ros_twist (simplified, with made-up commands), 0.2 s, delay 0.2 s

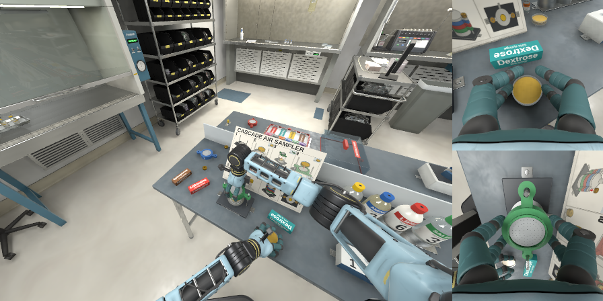R 518 -92 100, 0 1 -100, 82 -57 0, 64, tips 19 -41 131, 19 40 131, -19 40 131, -19 -41 131. L 339 -222 31, 40 -76 -52, -89 -46 0, 15, tips 19 19 128, 19 -13 126, -19 -33 131, -19 32 131. Base. Camera 137 -9 699, 73 -7 -68, -10 -100 0

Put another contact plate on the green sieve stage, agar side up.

right_twist: {linear: {x: 0.003, y: 0.001, z: -0.045}, angular: {x: 0.00, y: 0.00, z: 0.00}}
right_gripper: {position: 0.049}
right_thumb: {thumb_x: 0.000, thumb_y: 0.000, thumb_z: 0.000}
right_index: {index_x: 0.000, index_y: 0.000, index_z: 0.000}
right_middle: {middle_x: 0.000, middle_y: 0.000, middle_z: 0.000}
right_ring: {ring_x: 0.000, ring_y: 0.000, ring_z: 0.000}
left_twist: {linear: {x: 0.000, y: 0.000, z: 0.000}, angular: {x: 0.00, y: 0.00, z: 0.00}}
left_gripper: {position: 0.048}
left_thumb: {thumb_x: 0.000, thumb_y: 0.000, thumb_z: 0.000}
left_index: {index_x: 0.000, index_y: 0.000, index_z: 0.000}
left_middle: {middle_x: 0.000, middle_y: 0.005, middle_z: 0.000}
left_ring: {ring_x: 0.000, ring_y: 0.000, ring_z: 0.000}
cmd_vel: {linear: {x: 0.000, y: 0.000}, angular: {z: 0.00}}
